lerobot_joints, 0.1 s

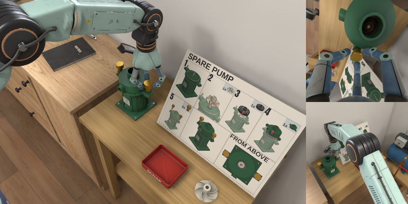R joints -7 42 62 -1 68 3, 612 74 958, -1 0 -100, 100 7 -1, 37, tips 0 -27 147, 23 13 147, -23 14 147. Torso joints 257. Camera 274 -511 1625, 34 56 -75, 84 -54 -2
{"j1.pos": -6.8, "j2.pos": 42.1, "j3.pos": 61.8, "j4.pos": -1.1, "j5.pos": 67.7, "j6.pos": 3.4, "grip.pos": 26, "thumb_x.pos": 0.0, "thumb_y.pos": -26.7, "thumb_z.pos": 146.9, "index_x.pos": 22.6, "index_y.pos": 13.1, "index_z.pos": 146.6, "middle_x.pos": -22.8, "middle_y.pos": 13.7, "middle_z.pos": 146.9, "t1.pos": 256.7}

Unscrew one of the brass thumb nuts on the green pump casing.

{"j1.pos": -6.9, "j2.pos": 42.4, "j3.pos": 61.2, "j4.pos": -1.2, "j5.pos": 68.3, "j6.pos": 33.5, "grip.pos": 26, "thumb_x.pos": 0.0, "thumb_y.pos": -26.7, "thumb_z.pos": 147.0, "index_x.pos": 22.7, "index_y.pos": 13.1, "index_z.pos": 146.5, "middle_x.pos": -22.6, "middle_y.pos": 13.7, "middle_z.pos": 147.0, "t1.pos": 256.7}
